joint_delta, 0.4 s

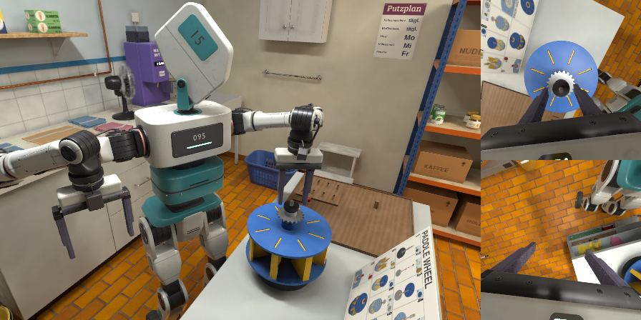R joints 109 84 -83 120 -75 110 -140, 328 -383 260, 0 0 -100, 0 100 0, 128. L joints 104 28 -82 84 101 -105 -156, 490 131 282, 0 1 -100, -57 -82 0, 65. Torso joints 385. Base. Camera 974 -443 768, -72 54 -44, 59 80 3

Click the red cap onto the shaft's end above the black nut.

R502499501500502502501500 L573575452559567505612500 T499 B500500500
